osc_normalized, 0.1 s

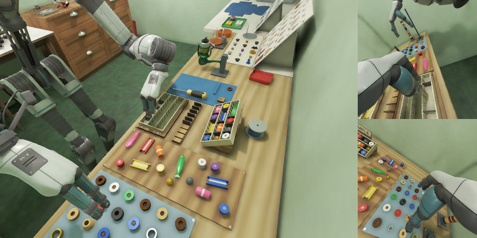R 583 -333 172, 0 0 -100, 100 0 0, 119, tips 21 -14 152, 30 130 154, 6 130 155. L 514 57 58, 1 -16 -99, -26 95 -15, 3, tips 21 -41 153, 24 -74 155, 9 -55 91. Base. Camera 876 -366 582, -33 60 -73, 89 45 -3

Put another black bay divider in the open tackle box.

[0.000, 0.000, 0.000, 0.000, 0.000, 0.000, -1.00, 0.000, 0.000, 0.000, 0.000, 0.000, 0.000, 0.000, 0.000, 0.000, 0.142, 0.041, 0.004, 0.000, 0.000, 0.000, 0.95, 0.000, 0.000, 0.000, 0.000, 0.000, 0.000, 0.000, 0.000, 0.000, 0.000, 0.000, 0.000]
